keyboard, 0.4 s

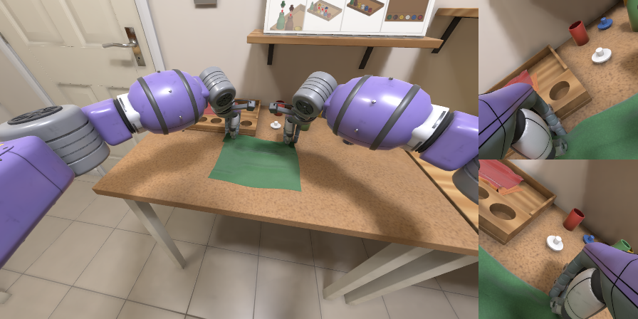R 162 334 463, 0 100 0, 17 0 98, 0, tips 15 45 121, 21 56 125, 4 57 123, -12 54 121. L -18 333 495, 0 100 0, -18 0 -98, 0, tips 15 -42 122, 20 -57 125, 4 -57 124, -12 -53 122. Base. Head 8 42. Camera 361, 0 67 74, 100 0 0

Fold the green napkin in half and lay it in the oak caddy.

R> d1 f1 w1 L> f1 w1
